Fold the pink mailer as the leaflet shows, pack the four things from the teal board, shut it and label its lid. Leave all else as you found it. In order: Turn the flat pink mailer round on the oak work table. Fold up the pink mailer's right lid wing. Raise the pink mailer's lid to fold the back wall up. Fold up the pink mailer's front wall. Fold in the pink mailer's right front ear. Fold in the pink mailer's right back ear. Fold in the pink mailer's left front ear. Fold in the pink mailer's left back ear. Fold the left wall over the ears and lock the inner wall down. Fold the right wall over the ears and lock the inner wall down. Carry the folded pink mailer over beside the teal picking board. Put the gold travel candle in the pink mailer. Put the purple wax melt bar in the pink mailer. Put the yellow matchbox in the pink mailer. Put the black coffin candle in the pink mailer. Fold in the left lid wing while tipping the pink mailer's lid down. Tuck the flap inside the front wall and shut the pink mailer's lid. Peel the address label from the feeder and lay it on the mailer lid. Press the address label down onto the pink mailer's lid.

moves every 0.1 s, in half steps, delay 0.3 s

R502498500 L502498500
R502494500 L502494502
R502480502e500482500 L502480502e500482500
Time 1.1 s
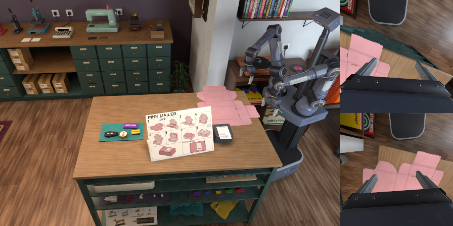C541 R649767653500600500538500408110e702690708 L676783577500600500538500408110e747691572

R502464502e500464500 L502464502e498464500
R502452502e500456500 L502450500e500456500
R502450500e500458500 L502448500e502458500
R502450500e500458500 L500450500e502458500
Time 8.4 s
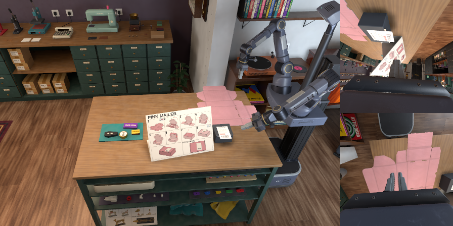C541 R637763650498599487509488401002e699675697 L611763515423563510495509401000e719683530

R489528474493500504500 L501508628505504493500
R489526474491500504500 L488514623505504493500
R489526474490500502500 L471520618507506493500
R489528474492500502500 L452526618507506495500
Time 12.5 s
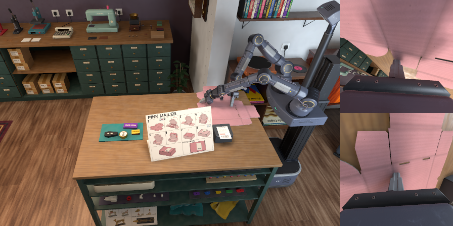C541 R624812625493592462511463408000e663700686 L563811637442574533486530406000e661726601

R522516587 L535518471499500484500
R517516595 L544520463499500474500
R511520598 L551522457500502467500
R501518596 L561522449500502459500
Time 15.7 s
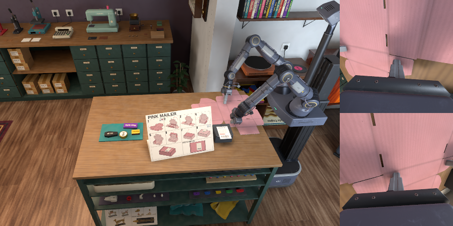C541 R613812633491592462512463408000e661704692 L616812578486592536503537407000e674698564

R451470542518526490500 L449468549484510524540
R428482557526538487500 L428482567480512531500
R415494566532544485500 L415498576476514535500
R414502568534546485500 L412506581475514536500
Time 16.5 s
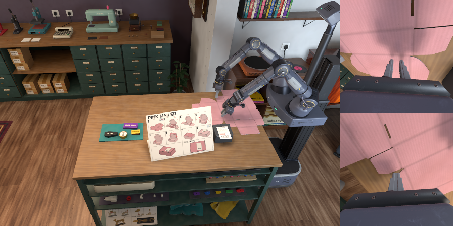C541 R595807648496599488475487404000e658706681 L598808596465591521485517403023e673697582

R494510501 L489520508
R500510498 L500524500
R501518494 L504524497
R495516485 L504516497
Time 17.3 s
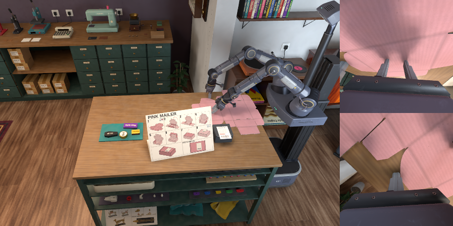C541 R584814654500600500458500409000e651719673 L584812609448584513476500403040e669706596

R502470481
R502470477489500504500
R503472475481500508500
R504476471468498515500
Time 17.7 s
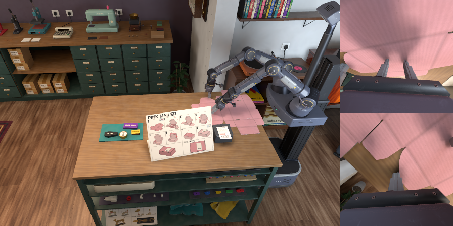C541 R583811653501600501457502410000e651719671 L584812608448584512477500403040e669706596

R504482469457496519500
R505488466449490518500
R506492460443480520500
R507500456438470518500
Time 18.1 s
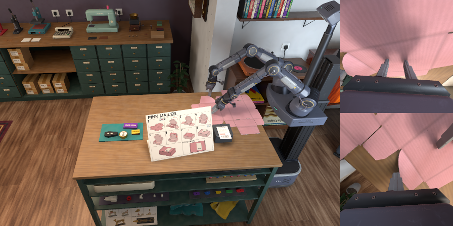C541 R583806650494599490458489410000e654713676 L584812608447584512477500403040e669706596

R509508453440464516500
R507514456445462511500
R507522466456462507500 L511512502502502498514
R498514509472468504500 L533488500502502500500
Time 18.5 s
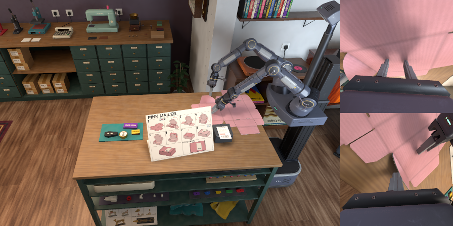C541 R583803645484586452473450418000e656714697 L584812608447584512477499403040e669706596

R496510552488476502500 L562464496500502502500
R487500570502480502500 L590462492502504508500
R478486564511480502528 L610484488504504511500
R476466521513484502500 L617502485505504513500
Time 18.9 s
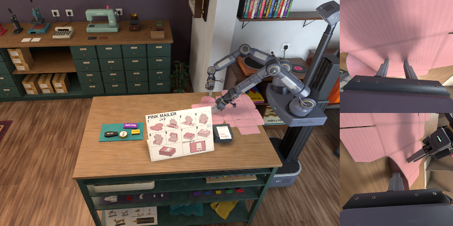C541 R583806641497566425496425434000e653734708 L586811608448584513476500403048e671704595

R483456485508490500500 L618504487505504513500e512480406
R493466477 L618500491504504511500e509490421
R500488492502500500500 L616502489502504512500e504498440
L614504489503504514500e500508457
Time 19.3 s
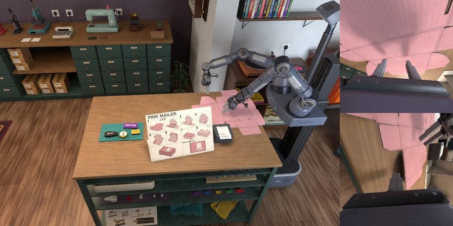C541 R579804653506569428506428431000e650740704 L607807606441579516474500404054e678692580

L612504490505504513500e491516473
R502498498 L602502490504502511500e483520485
L582504492504502507500
L546514497501502504500
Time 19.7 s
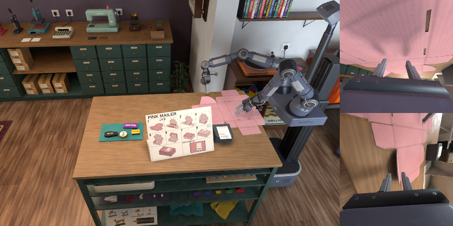C541 R578800650507571430507429430028e649739700 L632807604435573520471500404054e679691566

L516522499
L502526500
L502524500
hold
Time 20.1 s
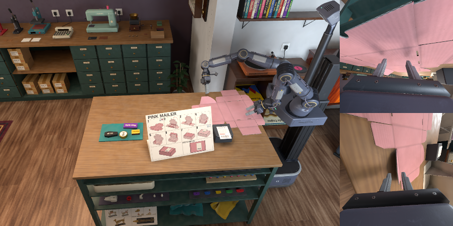C541 R578799650507571430507429430028e649739700 L649809603431568523469500405054e675696565

hold
L501518496
hold
R501502496498498500500
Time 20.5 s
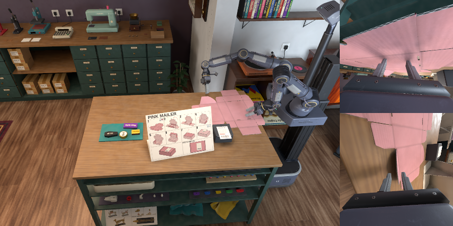C541 R578799650507571430507429430028e649739700 L649811603429567523469500405054e671700566

R501518475490496500500
R503534455483492497500
R506540448487494498500
R505534454494498499472
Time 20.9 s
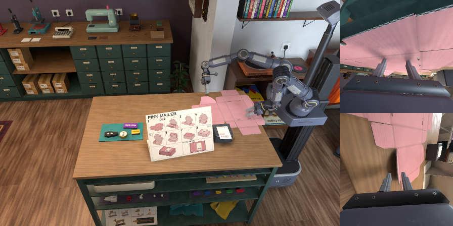C541 R578800650508570429507429430028e649740699 L649811603429566523469500405054e671700565

R505518475
hold
R502498500
hold
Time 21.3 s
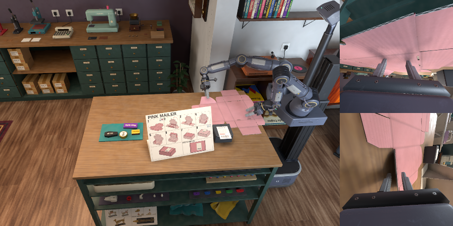C541 R578808640511564424509423437028e647749694 L649811603429566523469500405054e671701565

hold
R502498500500500502500
R504484501495500513500
R509468502485498525500
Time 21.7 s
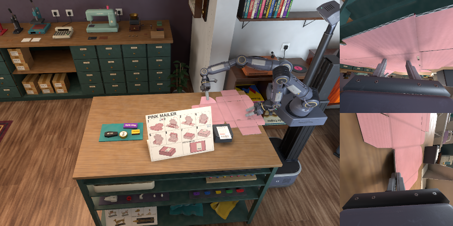C541 R578808639511563423509423437002e647750694 L649811603429566523469500405054e671701565

R513454505472496534500
R518446507465494540500e532498587
R524442507460488543500
R530438508456484547500
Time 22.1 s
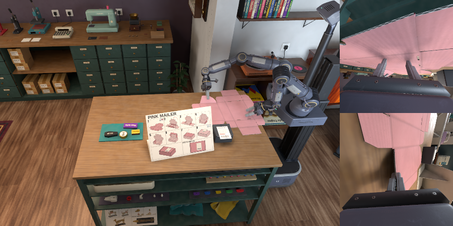C541 R579806640505560420517421441002e649745701 L649811603429566523469500405054e671701565

R538438509457480551500
R544440507464480554500
R553442508469478557500
R559448509475480556500
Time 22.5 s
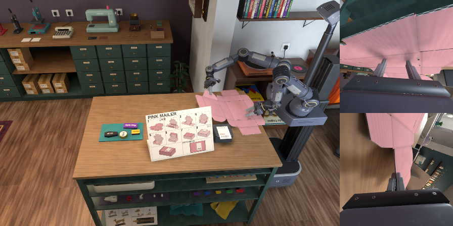C541 R583795641495536407547418466002e657747718 L649811603429566523469500405054e671701565

R565454509483486556500
R571460508489494557500
R575468509491496559500
R577478509491496559500
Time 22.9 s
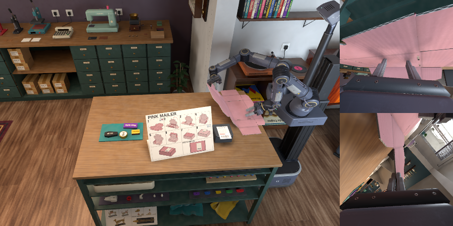C541 R593783643498512401580441491002e664754730 L649811603429566523469500405054e671700565

R579488509491496559500
R579494509491496559500
R581504508491496559500
R579514507491498559500
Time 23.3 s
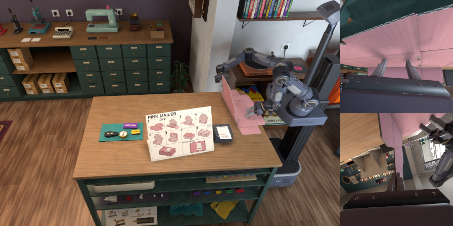C541 R608777646496503400598481495002e677757742 L649811603429566523469500405054e671700565

R575522507491498559500
R573530506491496559500
R566538505493496556500
R560544504493494555500
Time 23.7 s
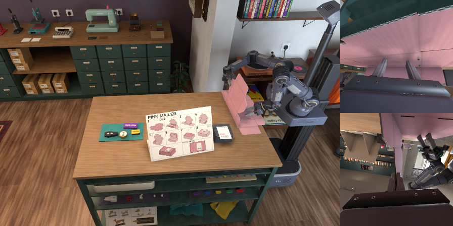C541 R625778648496495400597525495002e691769749 L649811603429567523469500405054e671700565

R550544504495492548500
R535538503497492537522
R512516500498494513500
R487490496501496484500
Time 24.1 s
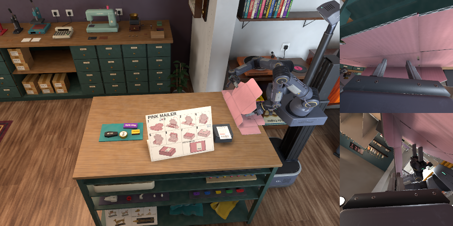C541 R639785650500490401577564494002e704783750 L649811603429566523469500405054e671701565

R455464491504498450500
R428448488506502427500
R414448489507506415500
R409460494510510416500
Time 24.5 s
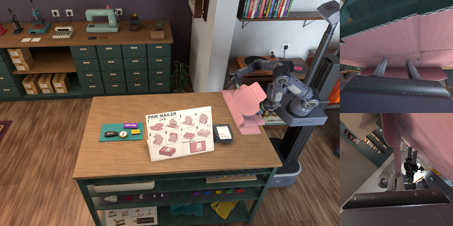C541 R642788650503490401569572495009e706786749 L649811603429566523469500405054e671701565

R409472506510512418500
R418482516508512427500
R452492514506508458500
R483496505503504485500
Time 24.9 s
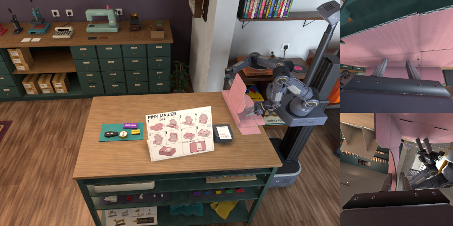C541 R625779649495495400597524494024e692769750 L649811603429566523469500405054e671701565

hold
hold
R502498498500500500500
hold
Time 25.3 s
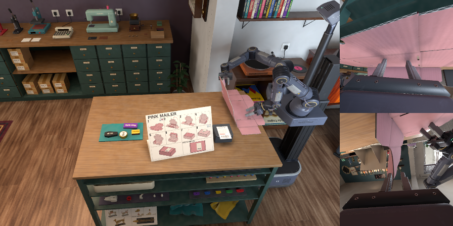C541 R613776652489503401599490489024e686758748 L649811603429566523469500405054e671701565

hold
hold
hold
hold
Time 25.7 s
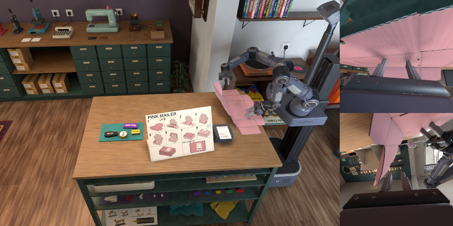C541 R613776652489503401599490488024e686758748 L649811603429566523469500405054e671701565

Le497502525
Le500496549
Le502494559
R502500498 Le502494563
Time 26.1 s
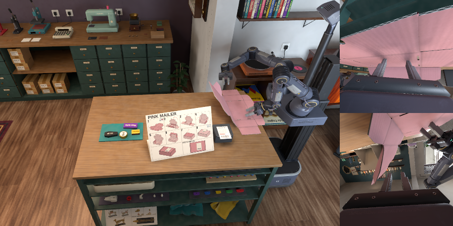C541 R613776652489503401599490488024e686758748 L649811603429566523469500405054e671701565

Le502498551
hold
hold
hold
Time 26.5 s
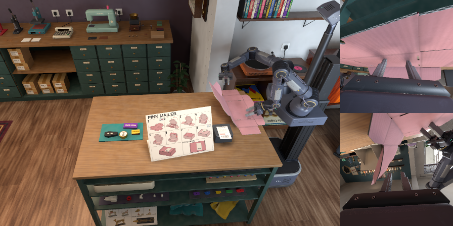C541 R613776652489502401599490488024e686758748 L649811603429566523469500405054e672697576

R513500526512512479500
R527504552524522456500
R541506541536520448500
R549510513545514448476 L503514495
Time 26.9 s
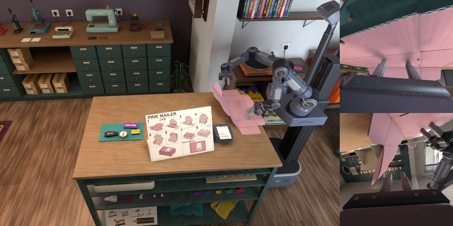C541 R613776652488504401599488488024e686758748 L649811603429566523469500405054e673697578

R558514496549510449500 L497496496498496490500
R568516494551510449500 L494478499497494484500
R575514495551510449500 L486476503497488476500
R578514493551510449500 L484488503497480464500
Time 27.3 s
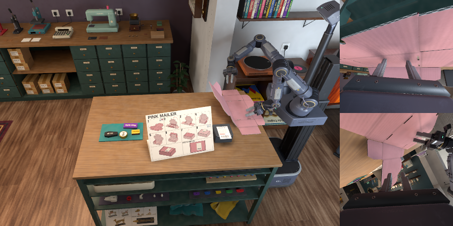C541 R623779659482537409585459466024e695730750 L649811603430567523469500405054e673697578

R575518489549510451500 L479498506496478458500
R574522483550512453500 L473502509497478456500
R580528472549522468500 L475504509498480460500
R584534463550530486500 L477502509499480464500
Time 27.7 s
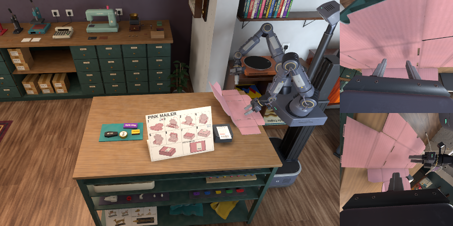C541 R638782657497572431563448443000e696699733 L646808604443581514480503402054e685685579

R584534459546530497500 L479502508497482466500
R575530454540528498500 L479502506498484470500
R565528456536526497500 L480504504496486472500
R564532453538526496500 L480504504498486470500
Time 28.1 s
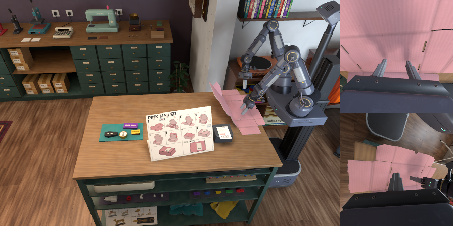C541 R655789651503592460541463417000e696684715 L640808606467594506496505400054e694683598

R564536451538526496500e460494390 L480504504498484468500
R560540445535524499500e455504376 L482506502498484470500
R553556430520516500500 L490516502498490482500
R545564422 L498524500
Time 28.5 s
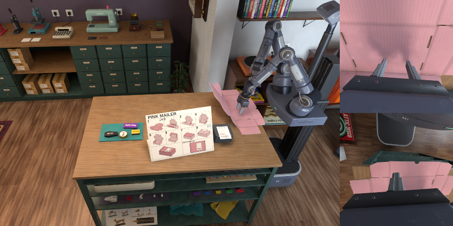C541 R669796642500599487524488404000e693677696 L635809607489599501508502400054e693690613

R528542447 L504528499
L504524499500500500500
hold
hold
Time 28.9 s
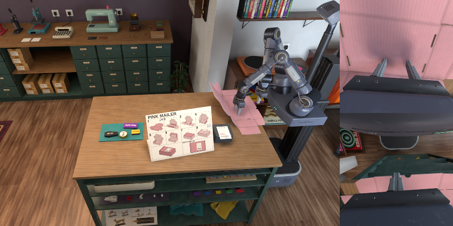C541 R679808628500600500515500401000e684680668 L632813608500600500515500401054e687698617

R500500498500500500500 L504520499
hold
hold
R500524498500502500500
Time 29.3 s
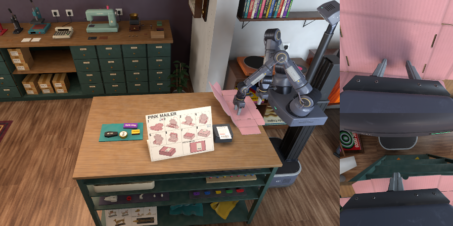C541 R679808627500600500514500401000e683681665 L632813608500600500515500401054e686698617

R497544496500504500500 L504522499
R489536496 L510524500
R483510495 L514526499
R487490498 L516526499
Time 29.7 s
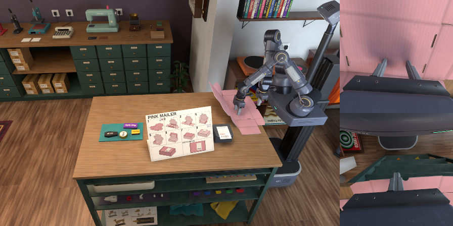C541 R679812627500600500514500401000e682682663 L632813608500600500515500401054e686698617

R491478498
R489474498
R487474498
R485474497498502509500
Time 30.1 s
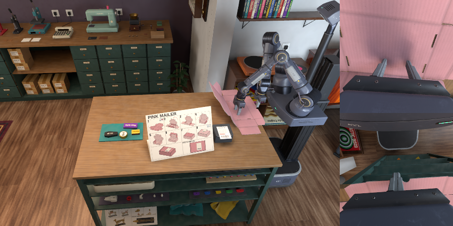C541 R677813627501600500513500401000e679685660 L632813608498600500515500401054e687698617

R483474497497500515500
R481476496498500521500
R479478496497500525500
R474480501495500527500
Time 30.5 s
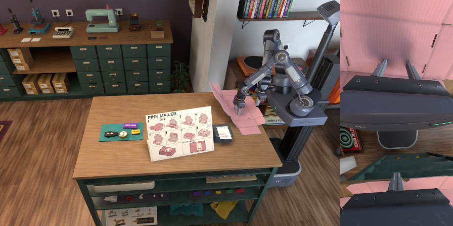C541 R676809627498600500512500401000e681682664 L632813608498600500515500401054e687698617

R467480507495500527500
R455480521492502522500
R449482533488502513500
R452486536485500497500
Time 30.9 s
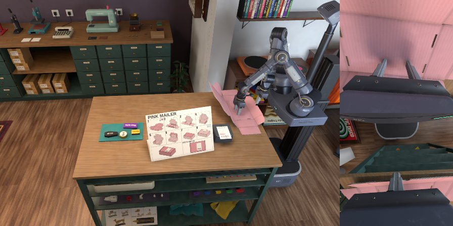C541 R673804627482598497513499401000e692677661 L632813608498600500515500401054e687698617

R458490535483498485500
R462492532482498479500e453524620
R461494530481498475500e457534613
R458496523480496473500e456544605
